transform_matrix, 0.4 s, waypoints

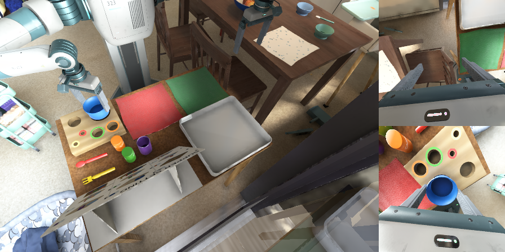R 410 -293 85, 1 0 -100, -70 -71 -1, 94. L 512 417 209, 0 0 -100, 0 -100 0, 128. Base. Camera 1026 -227 750, -43 30 -85, 51 86 5
right matrix: 0.712 -0.702 0.006 0.410 -0.702 -0.712 0.003 -0.293 0.002 -0.007 -1.000 0.085; gripper: 0.094
left matrix: 1.000 0.000 -0.002 0.512 0.000 -1.000 0.000 0.417 -0.002 0.000 -1.000 0.209; gripper: 0.128
base: 0.000 0.000 0.000

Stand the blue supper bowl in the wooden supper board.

right matrix: 0.706 -0.708 0.000 0.410 -0.708 -0.706 -0.004 -0.292 0.003 0.003 -1.000 0.079; gripper: 0.086
left matrix: 1.000 0.000 -0.001 0.512 0.000 -1.000 0.000 0.417 -0.001 0.000 -1.000 0.209
